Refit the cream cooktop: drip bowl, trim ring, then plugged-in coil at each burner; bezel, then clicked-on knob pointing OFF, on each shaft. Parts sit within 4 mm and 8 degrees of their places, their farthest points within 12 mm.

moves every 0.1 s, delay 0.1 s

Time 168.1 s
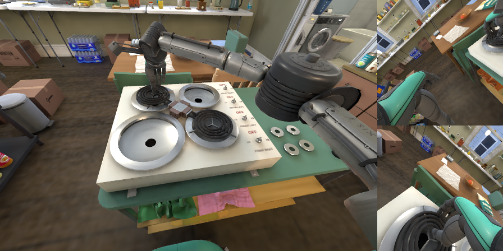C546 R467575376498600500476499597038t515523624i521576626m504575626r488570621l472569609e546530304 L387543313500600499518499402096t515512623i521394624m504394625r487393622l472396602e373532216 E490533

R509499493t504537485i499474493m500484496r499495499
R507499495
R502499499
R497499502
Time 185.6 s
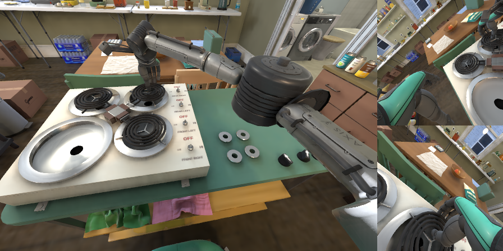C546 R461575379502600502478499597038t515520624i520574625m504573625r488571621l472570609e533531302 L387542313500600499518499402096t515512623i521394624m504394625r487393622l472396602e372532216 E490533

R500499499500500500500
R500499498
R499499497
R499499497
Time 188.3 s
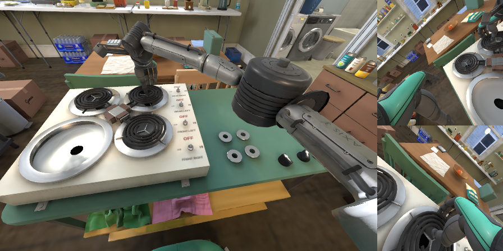C546 R458576376502600500476500597038t516522624i521575625m504574625r487572622l472570609e533532302 L387542313500600500518500402096t515512623i521394624m504394625r487393622l472396602e372532216 E490533

Rt500499500i500501500m499500500r500501500l500501500
Rt500499500m500502500r500502500l500502500
Rt500499500i500502500m500503500r500503500l500503500
Ri500503500m500503500r500503500l500503500
Rt500495499i500506500m500506500r500506500l500507500
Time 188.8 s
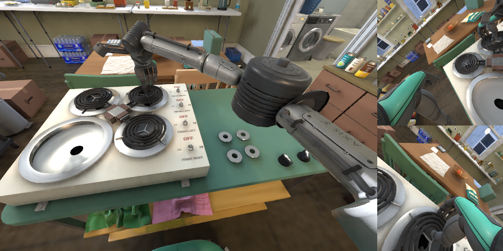C546 R458575376502600501476500597044t515518625i521576625m504576625r487574622l472572609e533532302 L387542313500600499518500402096t515512623i521394624m504394625r487393622l472396602e372532216 E490533

Rt500494499i500504500m500503500l500509500
Rt500496500i500501500m500501500
Rt500499500i500498500
R500499500t500501501
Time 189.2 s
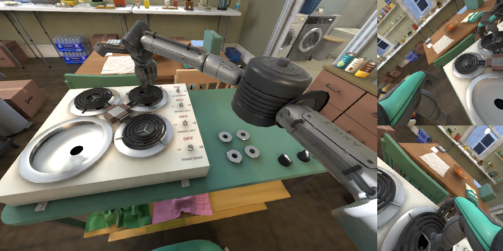C546 R458575376502600500476500597053t515513624i521581625m504580625r487579622l472581610e533532302 L387542313500600499518499402096t515512623i521394624m504394625r487393622l472396602e372532216 E490533

R500492500t499502500
R502484500500501500500
R512480502500504500500e510488501
R524481504500508500500e518488504
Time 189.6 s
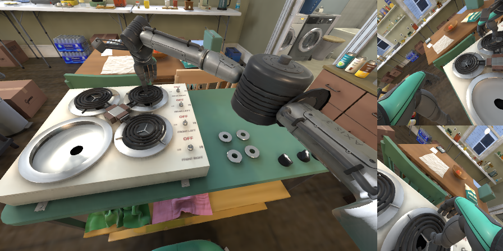C546 R459572376502600500476500597050t515515624i521579625m504580625r487580622l472581609e533530302 L387542313500600499518499402096t515512623i521394624m504394625r487393622l472396602e372532216 E490533

R539488508500513500500e528492505
R550495511500517500500
R555501511500519500500
R555506511500520500500
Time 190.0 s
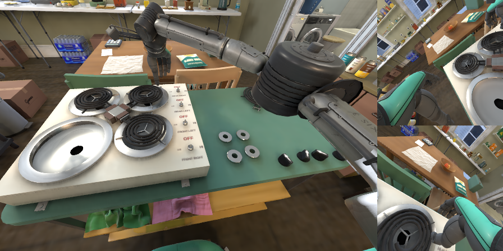C546 R474567379502600501495499600049t515515624i521579625m504580625r487580622l472581609e544527304 L387542313500600500518500402096t515512623i521394624m504394625r487393622l472396602e372532216 E490533

R554508511500520500500
R554509511500519500500e527501500
R554510511500519500500e525500499
R554510511500519500500e522503498
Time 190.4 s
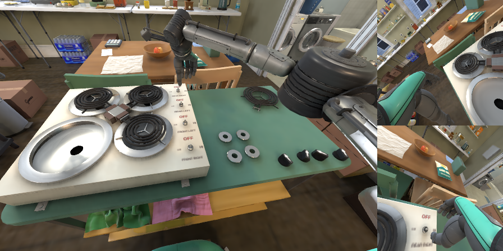C546 R498570384501600501524499597049t515515624i521579625m504580625r487580622l472581609e558528305 L387542313500600499518499402096t515512623i521394624m504394625r487393622l472396602e372532216 E490533

R554512511500519499500e519505498
R554512512500518499500e518505497
R554514511500518500500e516506498
R553513511500519500500e513505497
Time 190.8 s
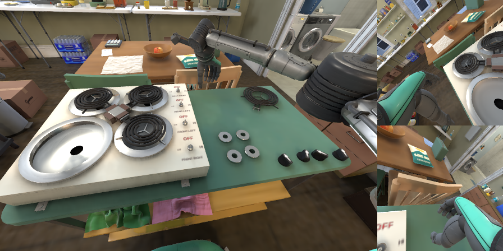C546 R522575389501600501551499586049t515515624i521579625m504580625r487580622l472581609e567530304 L387542313500600499518499402096t515512623i521394624m504394625r487393622l472396602e372532216 E490533

R553513511500519500500e509506498
R553514511501519499500e506506499
R548513510501517499500
R542512509500515500500
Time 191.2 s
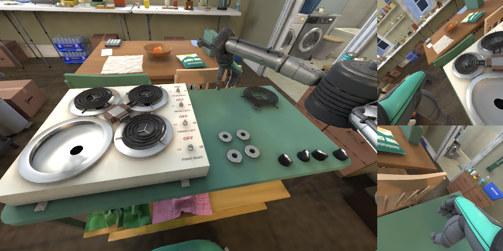C546 R545581394501600501573498568049t515515624i521579625m504580625r487580622l472581609e571532303 L387542313500600500518500402096t515512623i521394624m504394625r487393622l472396602e372532216 E490533

R531509507500511500500
R520505504501507500500
R510502502
R504501500500501499500
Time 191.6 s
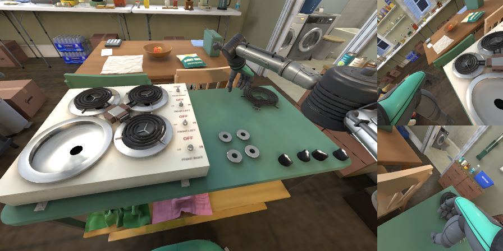C546 R560585397501600501584499555049t515515624i521579625m504580625r487580622l472581609e571534303 L387542313500600499518500402096t515512623i521394624m504394625r487393622l472396602e372532216 E490533

R500500500
hold
hold
B500499500
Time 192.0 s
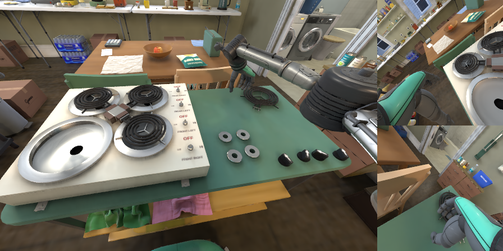C546 R561586397502600501584498554049t515515624i521579625m504580625r487580622l472581609e571535303 L387542313500600499518500402096t515512623i521394624m504394625r487393622l472396602e372532216 E490533

B500492500
B500480501
B500466501
B500453501
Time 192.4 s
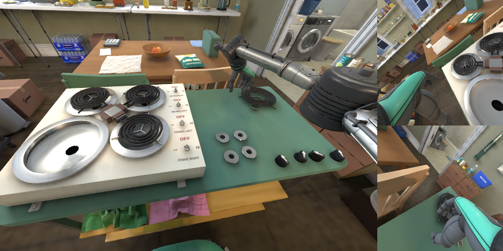C546 R561585397503600501584497554049t515515624i521579625m504580625r487580622l472581609e570535303 L387543313501600500518499402096t515512623i521394624m504394625r487393622l472396602e372532216 E490533

B500445501
B501441502
B501442502
B500446502
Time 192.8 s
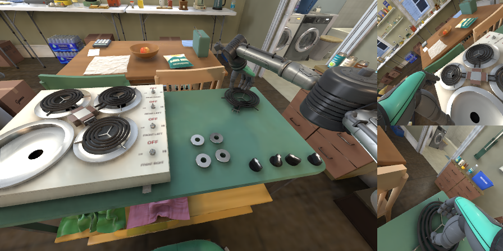C546 R561586397502600501584498554049t515515624i521579625m504580625r487580622l472581609e567535303 L387542313500600500518500402096t515512623i521394624m504394625r487393622l472396602e368532216 E490533

B500453501
B500463501
R498498499 B500476501
hold
